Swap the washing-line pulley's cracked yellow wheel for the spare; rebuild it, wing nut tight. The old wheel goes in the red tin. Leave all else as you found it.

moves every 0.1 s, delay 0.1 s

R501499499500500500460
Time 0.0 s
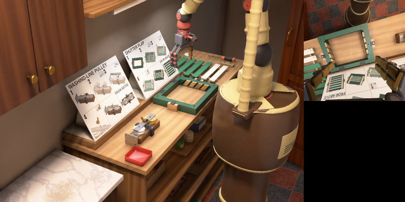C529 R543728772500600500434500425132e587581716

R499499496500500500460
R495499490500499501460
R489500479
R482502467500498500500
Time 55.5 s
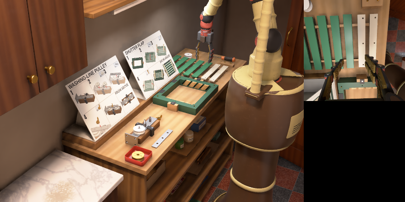C529 R587755861500600500588500452074e616607796

B517434500
B516436500
B515440500
B513446500
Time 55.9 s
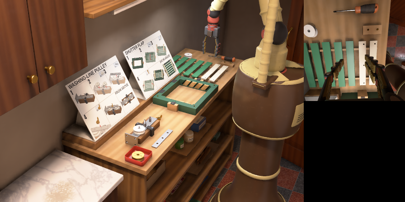C529 R601755886500600500588500452074e629607821

B512452500
B510460500
B508468500
B506477500
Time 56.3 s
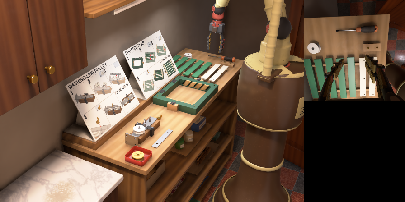C529 R609755902500600500588500452074e638607837

B503486500
hold
hold
hold
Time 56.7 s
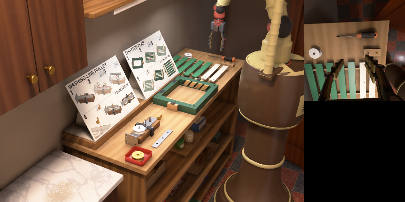C529 R611755905500600500588500452074e639607840

hold
hold
R496499503
R488499506
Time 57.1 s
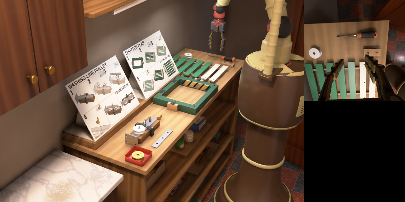C529 R610755906500600500588500452074e639607841

R477500512
R467501519
R461501524
R458501526
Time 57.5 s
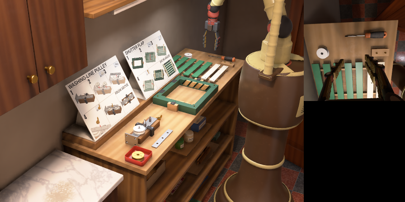C529 R597756914500600499588500452074e632615845

R458501527
R458501526
R459502525
R459505525
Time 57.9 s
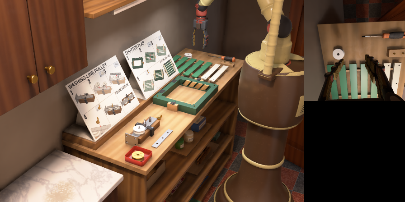C529 R579757925500600499588499452074e623628851

R464514522
R471523517
R484526509
R494524503
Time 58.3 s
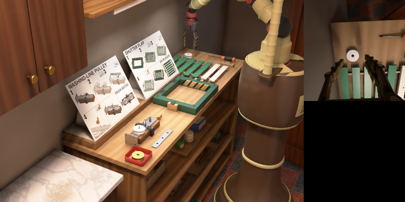C529 R566766933501600499588499452074e616645855

R500517499
R501511498
R501506498
R501504498
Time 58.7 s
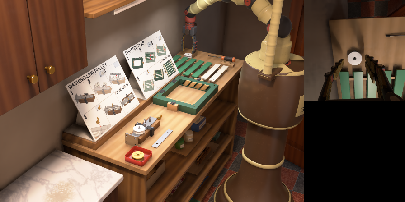C529 R566773933500600500588500452074e615650856

R500501499
hold
hold
hold
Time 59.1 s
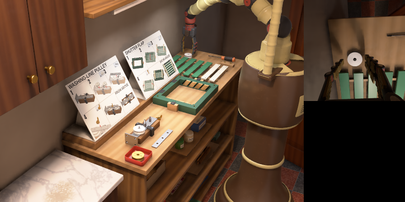C529 R566774934500600500588500452074e615650856

hold
hold
R501497498
hold
hold
